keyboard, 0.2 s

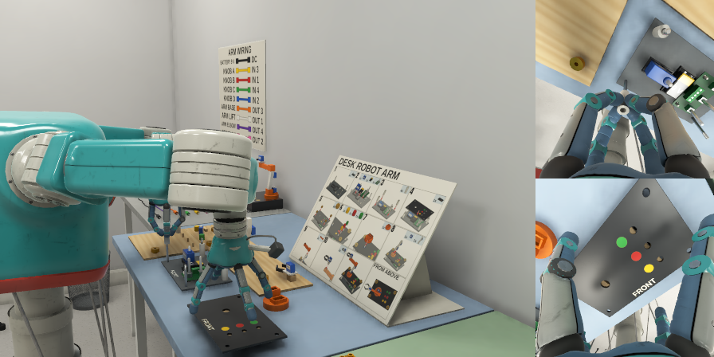R -68 392 867, 0 100 1, -91 1 -42, 126, tips 0 -73 123, 95 0 110, 0 72 124, -96 0 109. L -255 367 1221, -4 100 3, 98 3 17, 8, tips 0 9 123, 11 0 122, 0 -12 122, -10 0 123. Base. Camera 450, 0 19 98, 100 1 0

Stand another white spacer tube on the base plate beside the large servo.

L> f4 x8
